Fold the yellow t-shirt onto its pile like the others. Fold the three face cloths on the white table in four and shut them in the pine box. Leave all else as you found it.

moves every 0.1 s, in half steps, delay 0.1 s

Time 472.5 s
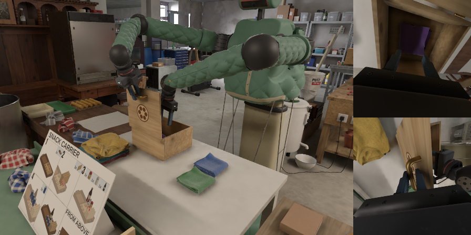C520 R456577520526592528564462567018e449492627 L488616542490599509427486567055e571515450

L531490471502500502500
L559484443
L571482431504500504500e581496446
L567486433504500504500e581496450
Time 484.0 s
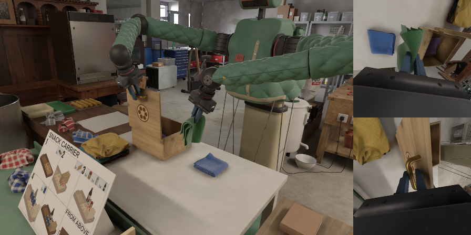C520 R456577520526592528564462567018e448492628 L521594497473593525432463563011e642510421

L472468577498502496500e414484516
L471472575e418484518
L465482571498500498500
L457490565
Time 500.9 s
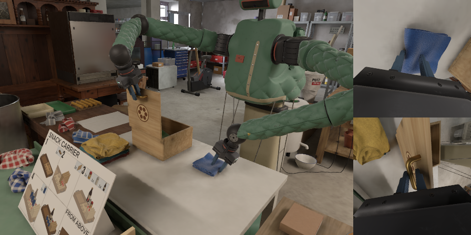C520 R456577520526592528564462567018e449493628 L551652490472592526434462565037e660537421

hold
L500498504500500500497
hold
L502498502500500500497
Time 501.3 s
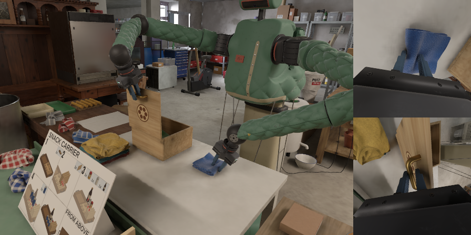C520 R456577519526592528564462567018e449493628 L550652491472592527434461564032e660537421

L502498502500500500490
L500498504502500504490
L498498506504500506490
L498498506506500506490
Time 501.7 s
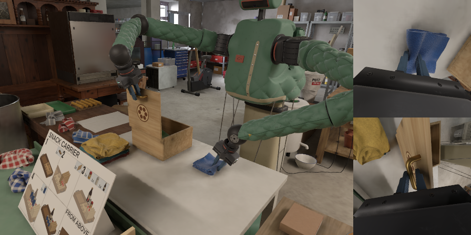C520 R456577519526592528564462567018e449493628 L550652491470591528435459564018e661538421

L498500504504500506491
L500500504502500504492
L500498504500500500492
L500498502500500500492
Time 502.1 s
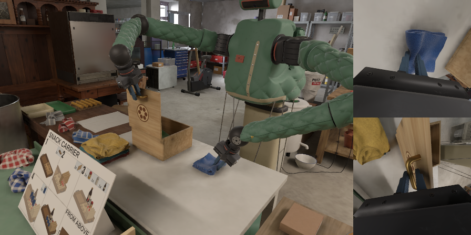C520 R456577519526592528564462567018e449493628 L550652491467589531436455562015e663539421

L500500502500500500492
L500500504500500500494
L500498504500500500494
L500500502500500500494
L500500502
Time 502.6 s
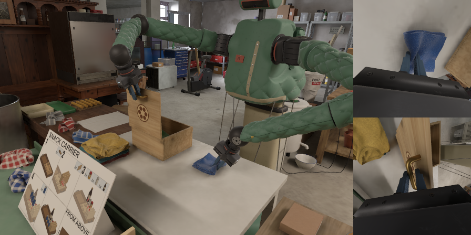C520 R456577519526592528564462567018e449493628 L550652491467589531437454562011e664539421

Le480494498
hold
hold
hold
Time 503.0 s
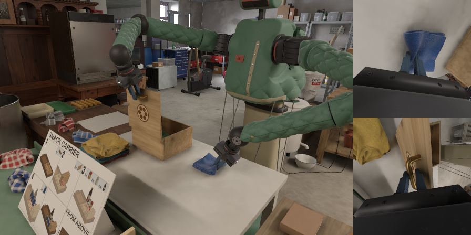C520 R456577519526592528564462567018e449492627 L550652491466589532437454562011e663537421

L498484506
L496468508
L494460510
L492456510
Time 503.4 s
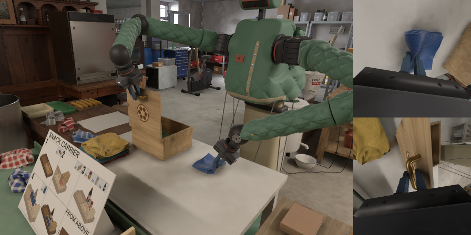C520 R456577519526592528564462567018e449492627 L550649491467589531436454562010e663536421

L488452512
L486446516498500498500
L484442516e476476496
L482442514498500498500e472470497
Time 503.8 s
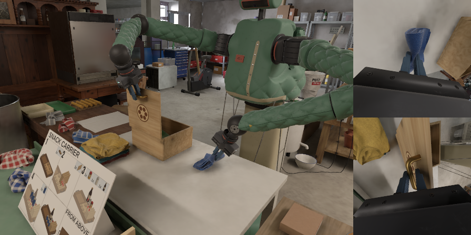C520 R456577519526592528564462567018e449492628 L547639493467589531436455563010e663533421

L482440516
L482436516498500496500
L482436516
L480434518498498496500e464468499
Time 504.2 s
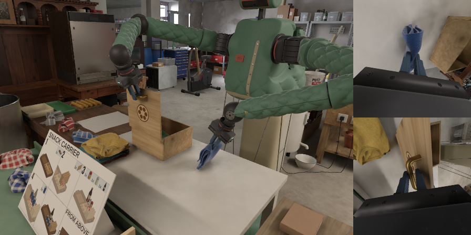C520 R456577519526592528564462567018e449492627 L543626496469590529435457563010e660526420

L476434518
L472434519498500498500
L474436521498500498500
L476444520498500498500
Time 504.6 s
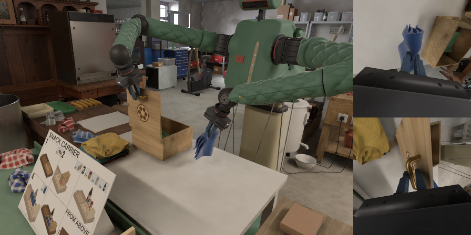C520 R456577519526592528564462567018e449493628 L538612499470591528434459563010e654519420

L484464514498500498500
hold
hold
hold
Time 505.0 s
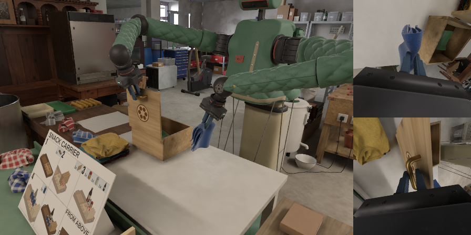C520 R456577520526592528564462567018e449493628 L534605502472592527433461563010e650516420

hold
hold
hold
hold
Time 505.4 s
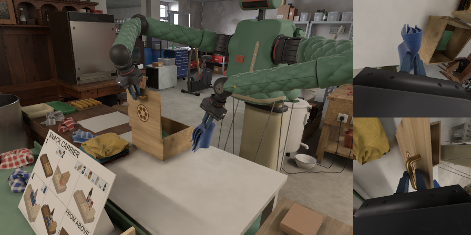C520 R456577519526592528564462567018e449493628 L535605502472592527433461563010e650516420

hold
hold
hold
hold
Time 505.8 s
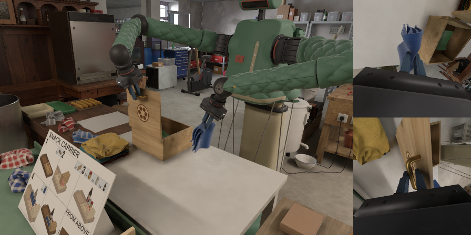C520 R456577520526592528564462567018e449493628 L534605502472592527433461563010e650516420

hold
hold
hold
hold
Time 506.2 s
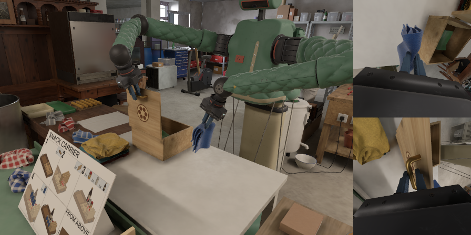C520 R456577519526592528564462567018e449493628 L535605502472592527433461563010e650516420

hold
hold
hold
hold
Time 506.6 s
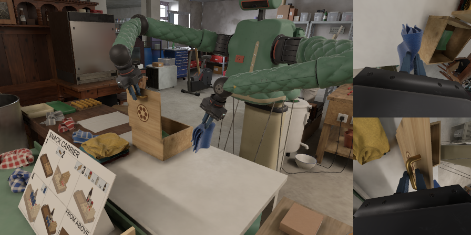C520 R456577519526592528564462567018e449493628 L535605502472592527433461563010e650516420

hold
hold
hold
hold
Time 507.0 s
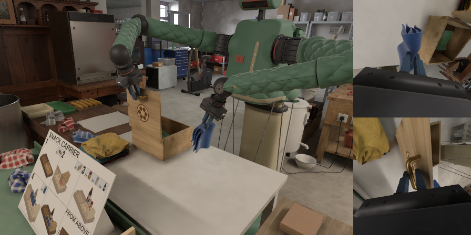C520 R456577519526592528564462567018e449493628 L535605502472592527433461563010e650516420

hold
L480472518e462480503
L461446535498500498500e434466505
L451438541
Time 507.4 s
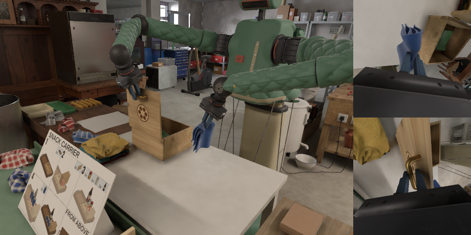C520 R456577519526592528564462567018e449493628 L533603503471592527433461563010e648514420

L451444543498500498500
L447450545498500498500
L445460547498498496500e408474520
L443472553498498496500
